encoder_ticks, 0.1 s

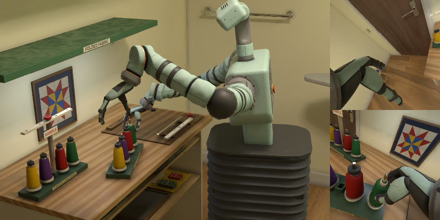R joints 49 40 -47 106 53 -77 102, 541 -65 107, 5 45 -89, 99 -12 0, 36, tips 13 15 104, 18 64 105, 3 63 105. L joints -9 103 42 104 114 -115 97, 409 522 394, 0 0 -100, -71 -71 0, 81, tips 13 10 103, 18 -89 104, 3 -90 105. Torso joints 244. Base. Camera -64 1917 948, 21 -92 -34, -98 -21 -3
2610,2504,1515,3250,2647,1177,3213,36,13,15,104,18,64,105,3,63,105,1947,3215,2529,3227,3348,739,3149,81,13,10,103,18,-89,104,3,-90,105,244,0,0,2048

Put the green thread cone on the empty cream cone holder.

2611,2503,1515,3248,2647,1176,3213,42,13,11,104,18,68,105,3,67,105,1947,3215,2528,3227,3348,740,3149,81,13,10,103,18,-89,104,3,-90,105,244,0,0,2048
